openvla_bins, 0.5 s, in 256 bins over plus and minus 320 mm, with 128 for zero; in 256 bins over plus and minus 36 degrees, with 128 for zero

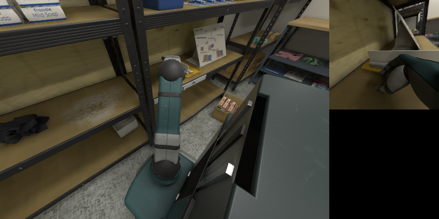R 30 -357 941, -48 -5 87, 76 -52 39, 29, tips 15 25 125, 21 69 125, 4 68 126. Base. Head -54 49. Camera 1129, 0 -66 -75

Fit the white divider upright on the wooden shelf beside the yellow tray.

130 119 110 126 130 130 79 128 128 128 128 128 128 128 127 128 128 128 128 128 128
